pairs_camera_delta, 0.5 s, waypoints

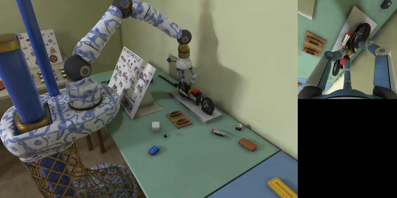R 200 -103 1130, 10 81 57, 88 -34 34, 41, tips 0 -4 147, 35 20 146, -35 21 146. Base. Camera 674, -3 -84 -54

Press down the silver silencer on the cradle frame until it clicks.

grip=-10 thumb thumb_x=+0 thumb_y=+0 thumb_z=+0 index index_x=-7 index_y=-4 index_z=+0 middle middle_x=+7 middle_y=-5 middle_z=+0 | base forward=+0 left=+0 turn_left=+0.0
